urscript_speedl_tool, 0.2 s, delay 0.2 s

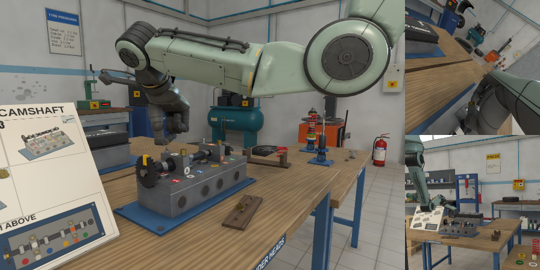R -89 134 641, 3 100 8, 33 -8 94, 1, tips 22 41 128, 24 68 131, 8 54 76, -13 52 67. Camera 1138, 0 17 99, 100 1 0

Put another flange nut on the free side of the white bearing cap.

speedl(in_tool([-0.006, 0.002, 0.023, 0.00, 0.00, 0.00]), a=5)
rq_move(255)
set_thumb([0.000, 0.000, 0.000])
set_index([0.000, 0.000, 0.000])
set_middle([0.000, 0.000, 0.000])
set_ring([0.000, 0.000, 0.000])
